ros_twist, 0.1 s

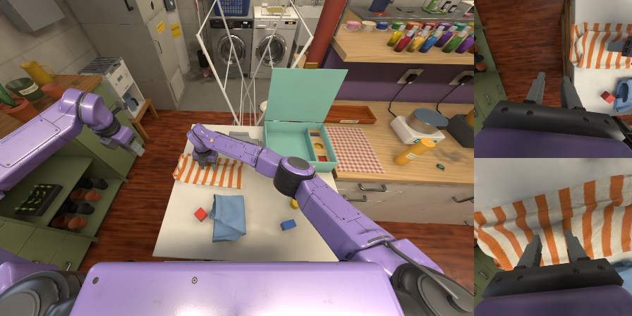R 508 130 27, 1 0 -100, -19 -98 0, 48. L 480 373 192, 13 -4 -99, -31 -95 -1, 33. Base. Head 0 55. Camera 122 0 651, 57 0 -82, 0 -100 0

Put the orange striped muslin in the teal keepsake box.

right_twist: {linear: {x: -0.001, y: 0.000, z: -0.030}, angular: {x: 0.00, y: 0.00, z: 0.00}}
right_gripper: {position: 0.048}
left_twist: {linear: {x: 0.000, y: 0.000, z: 0.000}, angular: {x: 0.00, y: 0.00, z: 0.00}}
left_gripper: {position: 0.033}
cmd_vel: {linear: {x: 0.000, y: 0.000}, angular: {z: 0.00}}
head: {pan: 0.00, tilt: 0.00}
